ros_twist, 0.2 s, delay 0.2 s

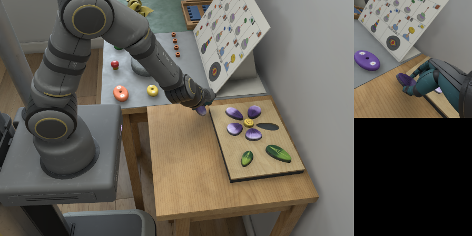R 415 196 67, -13 32 -94, 92 39 0, 14, tips 13 20 105, 12 55 105, 6 37 53. Base. Camera 314 -514 778, 3 68 -73, 100 -4 0

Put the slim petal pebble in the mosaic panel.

twist: {linear: {x: 0.112, y: -0.029, z: 0.016}, angular: {x: 0.46, y: 0.28, z: 0.44}}
gripper: {position: 0.000}
thumb: {thumb_x: 0.000, thumb_y: 0.000, thumb_z: 0.000}
index: {index_x: 0.000, index_y: 0.000, index_z: 0.000}
middle: {middle_x: 0.000, middle_y: 0.000, middle_z: 0.000}
cmd_vel: {linear: {x: 0.000, y: 0.000}, angular: {z: 0.00}}
